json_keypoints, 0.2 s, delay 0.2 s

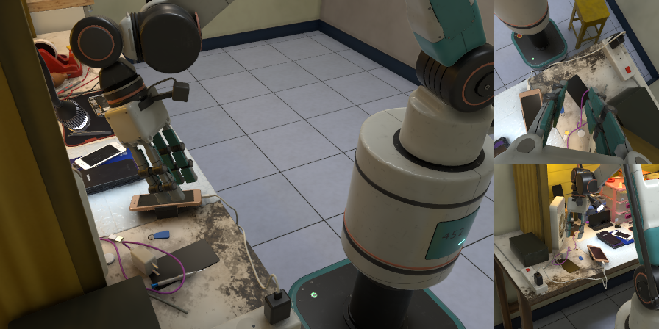R -25 -568 167, 30 26 -92, 73 -68 5, 42. Camera 542 -708 629, -72 35 -60, 44 90 0
{"arm": {"points": [-61.6, -599.8, 277.3, -47.7, -547.3, 165.9, -2.5, -589.4, 168.9]}}

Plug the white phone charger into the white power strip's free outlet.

{"arm": {"points": [-55.8, -615.0, 272.4, -35.0, -559.6, 163.5, 3.2, -608.3, 163.6]}}
